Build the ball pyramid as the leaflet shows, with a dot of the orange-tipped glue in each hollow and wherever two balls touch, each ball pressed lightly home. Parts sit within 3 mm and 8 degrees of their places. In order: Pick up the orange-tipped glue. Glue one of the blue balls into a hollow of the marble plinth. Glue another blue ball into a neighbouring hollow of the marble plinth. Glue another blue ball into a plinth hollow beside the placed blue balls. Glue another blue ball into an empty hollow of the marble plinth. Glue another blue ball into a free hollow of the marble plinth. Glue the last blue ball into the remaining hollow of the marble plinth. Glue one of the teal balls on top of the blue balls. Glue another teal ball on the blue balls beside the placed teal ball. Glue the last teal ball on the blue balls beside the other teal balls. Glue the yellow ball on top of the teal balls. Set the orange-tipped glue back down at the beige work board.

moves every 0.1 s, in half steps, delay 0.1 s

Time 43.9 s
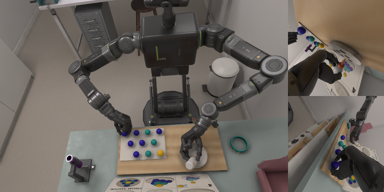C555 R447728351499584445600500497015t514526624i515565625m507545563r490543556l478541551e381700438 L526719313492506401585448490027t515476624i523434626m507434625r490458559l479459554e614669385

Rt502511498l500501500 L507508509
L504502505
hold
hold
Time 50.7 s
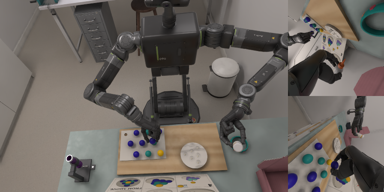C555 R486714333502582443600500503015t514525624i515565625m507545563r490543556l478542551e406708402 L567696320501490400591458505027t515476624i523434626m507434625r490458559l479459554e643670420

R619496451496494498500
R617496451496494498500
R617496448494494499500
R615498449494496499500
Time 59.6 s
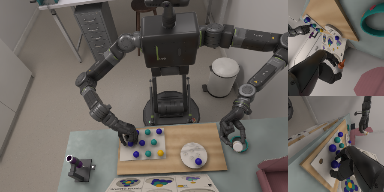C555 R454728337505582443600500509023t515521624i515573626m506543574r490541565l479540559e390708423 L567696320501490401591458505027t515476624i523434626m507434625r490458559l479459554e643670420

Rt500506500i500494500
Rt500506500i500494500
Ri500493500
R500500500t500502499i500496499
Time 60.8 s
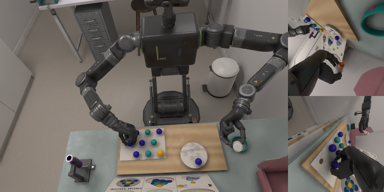C555 R454728337505582443600500509014t515526624i515566625m506544569r490541560l479540555e390708422 L567696320501490401591458505027t515476624i523434626m507434625r490458559l479459554e643670420

Rm500500497r500501497l500500498
R501486502
R501464502m500500497l500501498
R514442499500498500500
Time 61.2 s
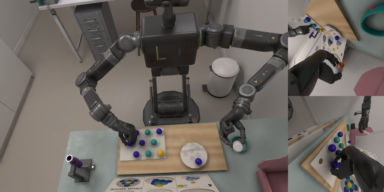C555 R454727337505582443600500509014t515526624i515566625m506544565r490541557l479541553e390708422 L567696320501490401591458505027t515476624i523434626m507434625r490458559l479459554e643670420

R538428490500496500500m500501498r499501499
R575438481500492500500
R607462471497488500500
R626486466497486500500
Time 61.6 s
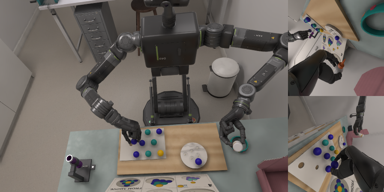C555 R464716334507582443599500513014t515526624i515566625m506545563r490542557l478541551e394706414 L567696320501490401591458505027t515476624i523434626m507434625r490458559l479459554e643670420

R633494465496484498500
R632494464496486498500
R631494465496486498500
R632494466496486498500
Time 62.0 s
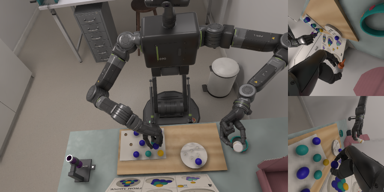C555 R490715326513581443597500522014t515526624i515566625m506545563r490542557l478541551e411708397 L567697320501490400591458505027t515476624i523434626m507434625r490458559l479459554e643670420

R629494466494484499500
R625498467494484499500
R616502469496486498500
R591514476496490498500
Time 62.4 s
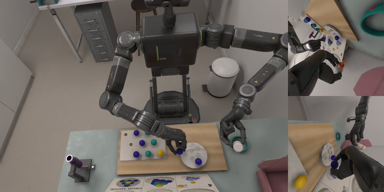C555 R515714319519580443595500532014t515526624i515566625m506545563r490542557l478541551e430706385 L567696320501490400591458505027t515476624i523434626m507434625r490458559l479459554e643670420

R554526485
R522530495
hold
R498504501
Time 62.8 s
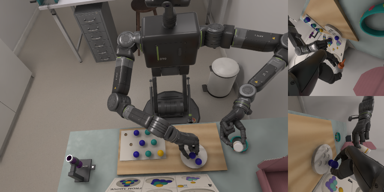C555 R526719317521579443593501535014t515526624i515566625m506545563r490542557l478541551e441706382 L567697320501490401591458505027t515476624i523434626m507434625r490458559l479459554e643670420

hold
R498498501
hold
hold
hold
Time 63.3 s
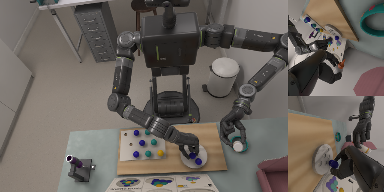C555 R526719316522579442594500535014t515526624i515566625m506545563r490542557l478541551e442706382 L567696320501490401591458505027t515476624i523434626m507434625r490458559l479459554e643670420

hold
hold
R497496502
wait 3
R498510501
R501524502
R500532503
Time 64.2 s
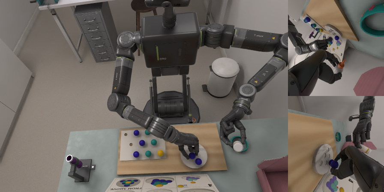C555 R526720316522579442594500535014t515526624i515566625m506545563r490542557l478541551e441707382 L567696320501490401591458505027t515476624i523434626m507434625r490458559l479459554e643670420

R500526503e498508504
R497518502
R498512501
R497512502
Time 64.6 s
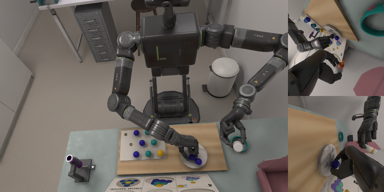C555 R526725316522579442594500535014t515526624i515566625m506545563r490542557l478541551e441709384 L567696320501490401591458505027t515476624i523434626m507434625r490458559l479459554e643670420

R497510502
R497506502
hold
hold
